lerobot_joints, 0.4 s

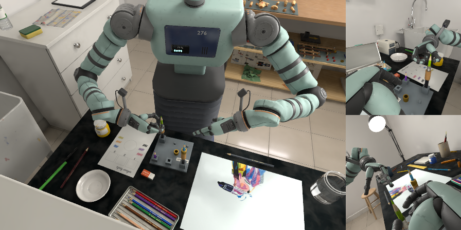R joints 17 45 -19 122 118 -65 39, 350 -78 877, -54 76 -36, 82 57 -3, 13, tips 14 21 90, 14 58 92, 5 36 62. L joints 32 50 -26 126 108 -73 44, 360 73 884, -49 -50 -71, -71 70 0, 58, tips 13 9 104, 13 -87 104, 5 -36 63. Torso joints 190. Base. Camera 815 15 1457, -65 -8 -75, -12 99 0
{"right_j1.pos": 17.0, "right_j2.pos": 44.6, "right_j3.pos": -19.0, "right_j4.pos": 121.5, "right_j5.pos": 118.4, "right_j6.pos": -64.8, "right_j7.pos": 39.1, "right_grip.pos": 17, "right_thumb_x.pos": 14.5, "right_thumb_y.pos": 21.1, "right_thumb_z.pos": 90.4, "right_index_x.pos": 14.2, "right_index_y.pos": 57.7, "right_index_z.pos": 91.8, "right_middle_x.pos": 5.4, "right_middle_y.pos": 36.4, "right_middle_z.pos": 62.2, "left_j1.pos": 32.0, "left_j2.pos": 50.3, "left_j3.pos": -25.9, "left_j4.pos": 126.0, "left_j5.pos": 108.1, "left_j6.pos": -72.8, "left_j7.pos": 44.4, "left_grip.pos": 72, "left_thumb_x.pos": 12.6, "left_thumb_y.pos": 9.0, "left_thumb_z.pos": 103.5, "left_index_x.pos": 12.9, "left_index_y.pos": -87.2, "left_index_z.pos": 104.5, "left_middle_x.pos": 4.9, "left_middle_y.pos": -36.2, "left_middle_z.pos": 63.0, "t1.pos": 190.2, "forward.pos": 0.0, "left.pos": 0.0, "turn_left.pos": 0.0}

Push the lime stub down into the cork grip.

{"right_j1.pos": 17.7, "right_j2.pos": 49.5, "right_j3.pos": -13.5, "right_j4.pos": 118.6, "right_j5.pos": 124.2, "right_j6.pos": -67.7, "right_j7.pos": 37.7, "right_grip.pos": 59, "right_thumb_x.pos": 12.6, "right_thumb_y.pos": -2.5, "right_thumb_z.pos": 103.9, "right_index_x.pos": 12.1, "right_index_y.pos": 84.6, "right_index_z.pos": 105.0, "right_middle_x.pos": 5.4, "right_middle_y.pos": 36.5, "right_middle_z.pos": 61.5, "left_j1.pos": 44.2, "left_j2.pos": 46.1, "left_j3.pos": -34.5, "left_j4.pos": 129.3, "left_j5.pos": 97.8, "left_j6.pos": -78.3, "left_j7.pos": 52.5, "left_grip.pos": 36, "left_thumb_x.pos": 12.7, "left_thumb_y.pos": -12.5, "left_thumb_z.pos": 90.9, "left_index_x.pos": 12.8, "left_index_y.pos": -67.4, "left_index_z.pos": 91.3, "left_middle_x.pos": 4.9, "left_middle_y.pos": -36.1, "left_middle_z.pos": 62.8, "t1.pos": 190.1, "forward.pos": -0.1, "left.pos": 0.0, "turn_left.pos": 0.0}
